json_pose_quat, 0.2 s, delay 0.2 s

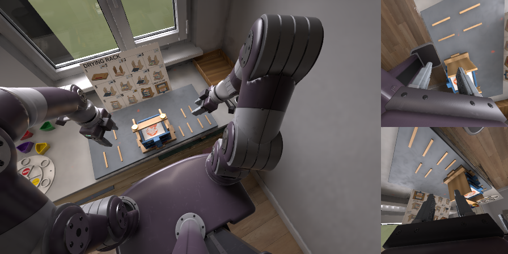R 340 -223 227, 37 43 -82, -76 64 0, 48. L 348 149 257, 0 0 -100, 86 -51 0, 60. Base. Camera -1 -28 784, 42 -20 -88, -43 -90 0
{"right": {"position": [0.340, -0.223, 0.227], "rotation": [0.270, -0.403, 0.866, 0.124], "gripper": 0.048}, "left": {"position": [0.348, 0.149, 0.257], "rotation": [0.001, 0.870, 0.493, -0.002], "gripper": 0.060}, "base": [0.000, 0.000, 0.000]}

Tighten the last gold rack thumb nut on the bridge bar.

{"done": true}
